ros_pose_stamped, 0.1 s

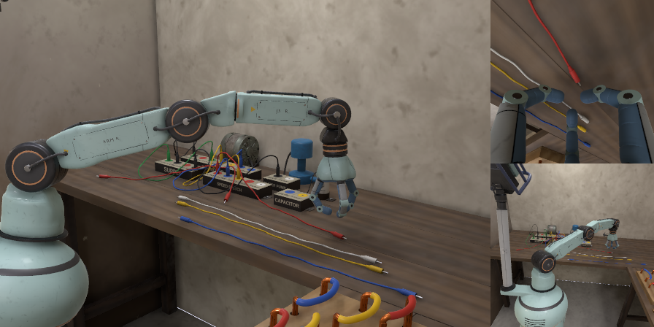R 449 -537 67, -3 -10 -99, 32 -94 9, 28, tips 0 -22 133, 19 11 133, -19 11 133. Base. Camera -681 -1248 560, 72 64 -26, 67 -74 -1
pose: {position: {x: 0.4493, y: -0.5368, z: 0.0666}, orientation: {x: 0.985, y: 0.162, z: -0.022, w: 0.049}}
gripper: {position: 0.0275}
thumb: {thumb_x: 0.0000, thumb_y: -0.0217, thumb_z: 0.1328}
index: {index_x: 0.0185, index_y: 0.0110, index_z: 0.1327}
middle: {middle_x: -0.0192, middle_y: 0.0108, middle_z: 0.1327}
base: {forward: 0.0000, left: 0.0000, turn_left: 0.000}

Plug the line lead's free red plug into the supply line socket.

pose: {position: {x: 0.4512, y: -0.5346, z: 0.0601}, orientation: {x: 0.985, y: 0.162, z: -0.022, w: 0.048}}
gripper: {position: 0.0278}
index: {index_x: 0.0190, index_y: 0.0109, index_z: 0.1330}
middle: {middle_x: -0.0192, middle_y: 0.0114, middle_z: 0.1330}
